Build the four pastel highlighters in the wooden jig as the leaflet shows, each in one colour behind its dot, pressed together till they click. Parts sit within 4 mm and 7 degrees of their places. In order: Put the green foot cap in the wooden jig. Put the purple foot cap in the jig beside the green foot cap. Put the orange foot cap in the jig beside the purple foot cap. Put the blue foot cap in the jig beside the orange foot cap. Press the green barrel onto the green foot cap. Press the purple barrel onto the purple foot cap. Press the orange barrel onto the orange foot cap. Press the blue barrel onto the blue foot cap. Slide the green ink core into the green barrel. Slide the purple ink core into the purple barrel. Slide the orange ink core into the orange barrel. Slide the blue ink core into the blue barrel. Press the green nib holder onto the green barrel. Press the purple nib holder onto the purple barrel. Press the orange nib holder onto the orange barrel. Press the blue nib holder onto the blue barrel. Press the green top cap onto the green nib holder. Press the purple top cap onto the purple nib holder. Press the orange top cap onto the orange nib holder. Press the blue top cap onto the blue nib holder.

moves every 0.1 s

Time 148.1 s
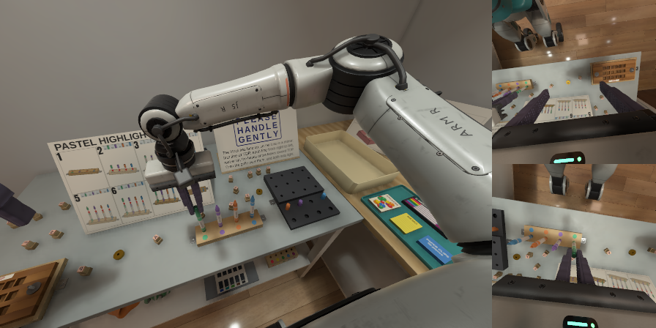C542 R462602309500600500405500469012e536520314 L397560273500600500406500467128e367519209 E481542

hold
hold
R501504500
R501501500500500500514
R501500500
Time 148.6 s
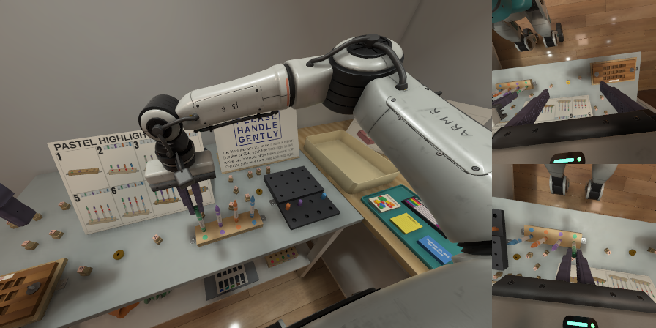C542 R463601309500600500405500469012e537520313 L397560273500600500406500467128e367519209 E481542

hold
hold
hold
hold
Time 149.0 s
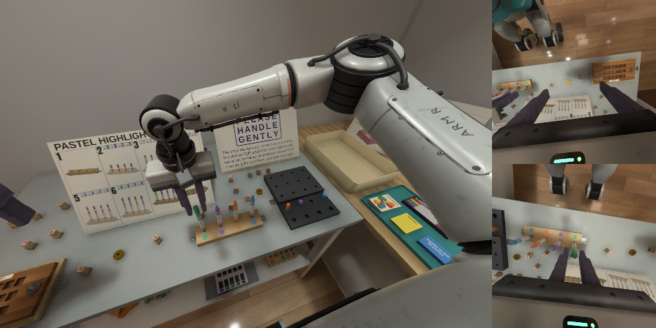C542 R463601309500600500405500469026e537520313 L397560273500600500406500467128e367519209 E481542

R500498500
R500486500
R502474501
R512471504e513484498
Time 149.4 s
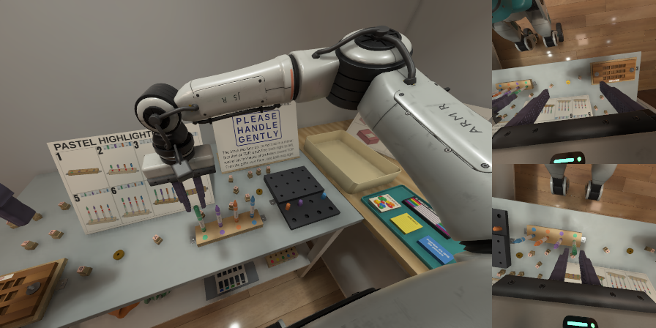C542 R463596309500600500405500469026e538517313 L397560273500600500406500467128e367519209 E481542

R524475508e525485500
R538483512e538491502
R548490515e547496502
R552496516e550500500
